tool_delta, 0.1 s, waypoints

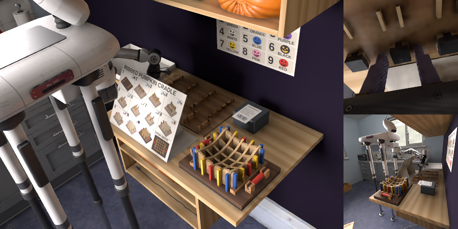R -209 1001 1416, -17 97 -17, 68 0 -73, 38. Base. Camera 1034, -7 62 78, 99 11 0

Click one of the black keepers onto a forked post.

R500500500500500500501 B500500500
